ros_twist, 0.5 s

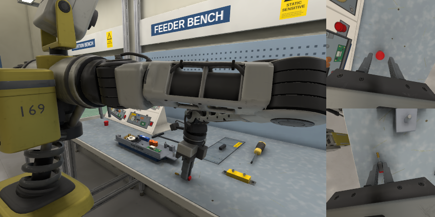R 266 -272 19, 0 17 -99, 100 -1 0, 15. L 523 437 62, -3 -17 -98, -99 15 0, 45. Base. Camera -221 -506 343, 82 54 -20, 55 -83 0

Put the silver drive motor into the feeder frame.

right_twist: {linear: {x: 0.010, y: 0.031, z: 0.121}, angular: {x: 0.00, y: 0.00, z: -0.03}}
right_gripper: {position: 0.000}
left_twist: {linear: {x: 0.000, y: 0.000, z: 0.000}, angular: {x: 0.00, y: 0.00, z: 0.00}}
left_gripper: {position: 0.045}
cmd_vel: {linear: {x: 0.000, y: 0.000}, angular: {z: 0.000}}
